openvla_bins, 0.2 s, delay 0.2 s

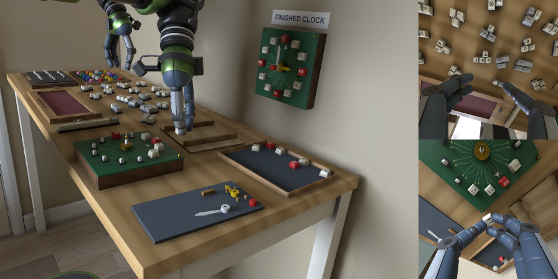R -52 -28 644, 4 89 46, 7 -46 88, 2, tips 0 -10 144, 12 15 146, -12 2 144. L -278 -239 1030, -6 93 36, 77 27 -58, 50, tips 0 34 145, 12 -34 146, -12 -33 147. Base. Camera 1129, 6 -93 -37

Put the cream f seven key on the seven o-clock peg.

91 127 128 131 189 169 0 128 128 128 128 128 128 128 128 128 128 128 128 128 128 128 101 128 128 128 128 128 128 128 128 128 128 128 128
